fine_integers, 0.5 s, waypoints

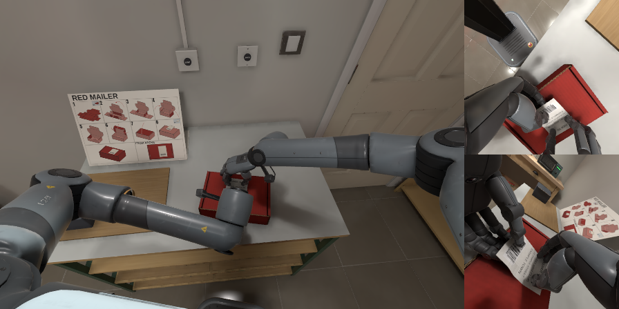R 519 56 891, 0 1 -100, 1 100 1, 35, tips 17 21 123, 26 72 125, 6 72 124, -15 73 121. L 443 54 908, 86 2 -50, 50 2 86, 7, tips 17 -37 122, 25 -60 124, 6 -60 124, -13 -57 121. Base. Head 9 50. Camera 124 11 1514, 64 10 -76, 15 -99 0
51941,5623,89096,121,31384,81,3456,1670,2099,12326,2577,7166,12489,560,7244,12435,-1488,7256,12090,44274,5390,90769,15677,16088,9199,715,1707,-3667,12201,2471,-6022,12413,560,-6042,12406,-1343,-5670,12112,0,0,0,1487,8707

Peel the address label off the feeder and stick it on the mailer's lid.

51702,5240,87809,106,31514,-38,3570,1729,2150,12352,2618,7239,12469,560,7361,12543,-1525,7259,12087,44095,5263,90746,15729,16152,9130,617,1716,-3683,12199,2472,-5931,12416,560,-5860,12326,-1308,-5679,12109,-5,0,4,1472,8707
